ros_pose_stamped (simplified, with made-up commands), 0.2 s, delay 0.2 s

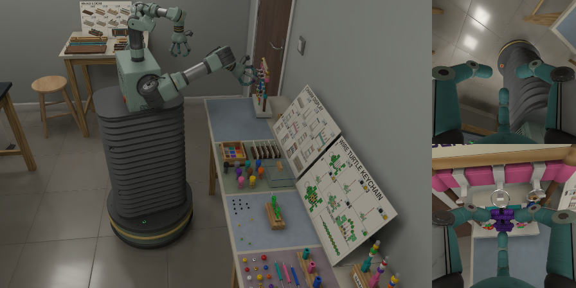R 665 -35 988, 80 -32 -50, -56 -67 -48, 40, tips 0 -30 132, 24 12 132, -24 11 132. L 328 318 1036, 0 0 -100, 76 -65 0, 40, tips 0 28 133, 24 -14 132, -24 -14 132. Base. Camera -226 -1580 1867, 31 73 -61, 93 -37 3
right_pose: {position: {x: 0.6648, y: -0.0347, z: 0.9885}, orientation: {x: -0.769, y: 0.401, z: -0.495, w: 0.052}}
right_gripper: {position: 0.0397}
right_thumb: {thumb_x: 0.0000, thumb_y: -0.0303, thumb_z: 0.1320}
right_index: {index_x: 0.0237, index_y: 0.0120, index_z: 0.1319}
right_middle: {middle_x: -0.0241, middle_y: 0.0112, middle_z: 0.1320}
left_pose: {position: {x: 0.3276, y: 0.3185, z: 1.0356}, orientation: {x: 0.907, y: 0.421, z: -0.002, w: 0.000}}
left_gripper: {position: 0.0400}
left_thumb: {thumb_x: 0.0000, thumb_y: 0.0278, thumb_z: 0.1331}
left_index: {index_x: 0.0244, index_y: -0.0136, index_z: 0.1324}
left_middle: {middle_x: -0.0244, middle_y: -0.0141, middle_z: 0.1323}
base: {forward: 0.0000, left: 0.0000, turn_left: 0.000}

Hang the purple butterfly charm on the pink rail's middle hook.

right_pose: {position: {x: 0.6694, y: -0.0365, z: 0.9800}, orientation: {x: -0.769, y: 0.400, z: -0.495, w: 0.052}}
right_gripper: {position: 0.0251}
right_thumb: {thumb_x: 0.0000, thumb_y: -0.0272, thumb_z: 0.1302}
right_index: {index_x: 0.0222, index_y: 0.0098, index_z: 0.1309}
right_middle: {middle_x: -0.0224, middle_y: 0.0097, middle_z: 0.1310}
left_pose: {position: {x: 0.3278, y: 0.3183, z: 1.0356}, orientation: {x: 0.907, y: 0.421, z: -0.002, w: 0.000}}
left_gripper: {position: 0.0401}
left_thumb: {thumb_x: 0.0000, thumb_y: 0.0277, thumb_z: 0.1330}
left_index: {index_x: 0.0247, index_y: -0.0138, index_z: 0.1326}
left_middle: {middle_x: -0.0240, middle_y: -0.0147, middle_z: 0.1324}
